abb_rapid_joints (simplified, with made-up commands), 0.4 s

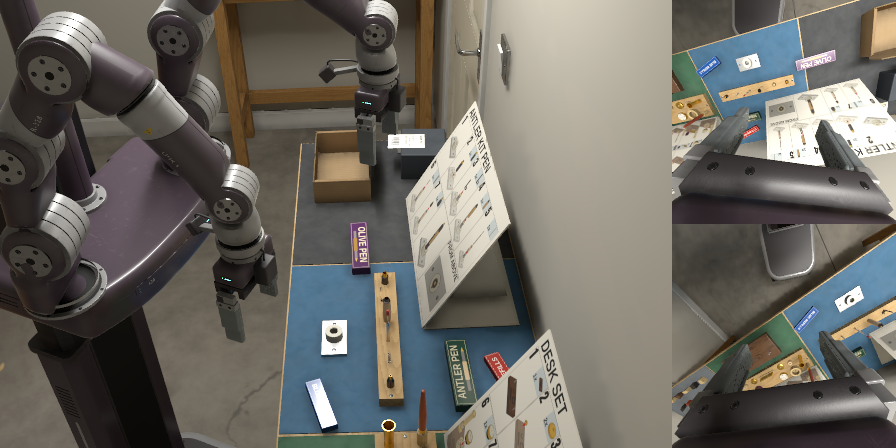R joints -19 5 20 121 0 34 19, 339 -94 299, 0 0 -100, 0 100 0, 94. L joints 17 7 13 106 0 54 -17, 394 290 378, 0 0 -100, 0 100 0, 94. Torso joints 898. Base. Camera 848 -786 1153, -35 69 -63, 91 42 -6
T_ROB_R: MoveAbsJ [-18.9,4.8,19.8,121.2,0.0,34.3,18.9], v10, fine, tool0;
T_ROB_R: g_MoveTo 94.0;
T_ROB_L: MoveAbsJ [17.0,7.2,12.9,106.0,0.0,54.1,-17.0], v10, fine, tool0;
T_ROB_L: g_MoveTo 94.0;
Set_torso [898.0];
Set_base [0.0,0.0,0.0];

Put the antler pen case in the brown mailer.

T_ROB_R: MoveAbsJ [-19.4,4.1,19.8,121.8,-0.2,34.1,19.5], v300, fine, tool0;
T_ROB_L: MoveAbsJ [17.4,6.4,13.0,106.6,0.1,53.8,-17.5], v400, fine, tool0;
Set_base [57.5,-56.7,-5.1];
